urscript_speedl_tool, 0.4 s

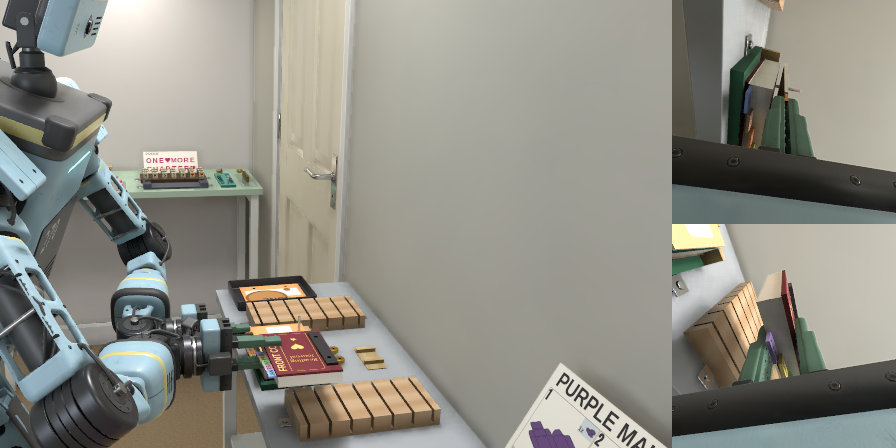R -85 551 1144, 96 1 27, 1 -100 0, 23. L -160 611 1352, 96 0 27, 0 -100 0, 2. Base. Camera 665, 1 27 96, 100 -4 0

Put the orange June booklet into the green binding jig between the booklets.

speedl(in_tool([0.000, 0.000, 0.000, 0.00, 0.00, 0.00]), a=5) # right
rq_move(255) # right
speedl(in_tool([0.000, -0.014, 0.001, 0.00, 0.00, 0.00]), a=5) # left
rq_move(255) # left
set_base([0.000, 0.000, 0.000])
